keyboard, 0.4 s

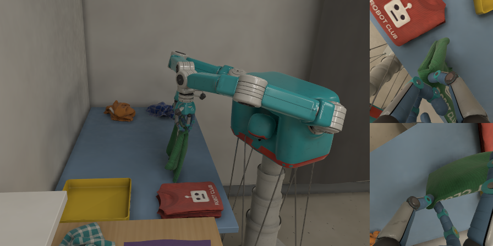R 11 537 1378, -2 100 -1, -90 -2 -44, 2, tips 0 -3 123, 98 0 106, 0 12 124, -98 0 106. L 19 537 1223, -2 100 -1, -90 -2 -44, 3, tips 0 2 119, -17 0 79, 0 -15 126, -99 0 106. Base. Camera 786, 2 38 92, 100 -4 0

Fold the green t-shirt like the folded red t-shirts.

R> a3 r22 s10 l1 x2 L> a3 r22 s11 l1 x3
